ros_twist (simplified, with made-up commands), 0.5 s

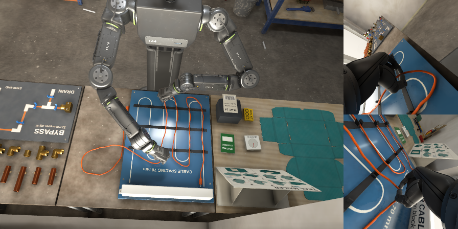R 602 17 58, 26 0 -97, 0 100 0, 0, tips 14 31 91, 16 44 93, 6 37 53, -8 36 47, -18 35 43. L 266 13 53, 8 0 -100, 0 100 -1, 0, tips 15 -30 91, 16 -44 92, 6 -37 53, -8 -36 47, -18 -35 43. Base. Camera 914 -16 1137, -46 6 -89, -3 100 9

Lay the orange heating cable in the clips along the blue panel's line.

right_twist: {linear: {x: 0.035, y: 0.003, z: -0.053}, angular: {x: 0.00, y: 0.00, z: 0.00}}
right_gripper: {position: 0.000}
right_thumb: {thumb_x: 0.000, thumb_y: 0.000, thumb_z: 0.000}
right_index: {index_x: 0.000, index_y: 0.000, index_z: 0.000}
right_middle: {middle_x: 0.000, middle_y: 0.000, middle_z: 0.000}
right_ring: {ring_x: 0.000, ring_y: 0.000, ring_z: 0.000}
right_little: {little_x: 0.000, little_y: 0.000, little_z: 0.000}
left_twist: {linear: {x: 0.000, y: -0.003, z: -0.044}, angular: {x: 0.00, y: 0.00, z: 0.00}}
left_gripper: {position: 0.000}
left_thumb: {thumb_x: 0.000, thumb_y: 0.000, thumb_z: 0.000}
left_index: {index_x: 0.000, index_y: 0.000, index_z: 0.000}
left_middle: {middle_x: 0.000, middle_y: 0.000, middle_z: 0.000}
left_ring: {ring_x: 0.000, ring_y: 0.000, ring_z: 0.000}
left_little: {little_x: 0.000, little_y: 0.000, little_z: 0.000}
cmd_vel: {linear: {x: 0.000, y: 0.000}, angular: {z: 0.000}}
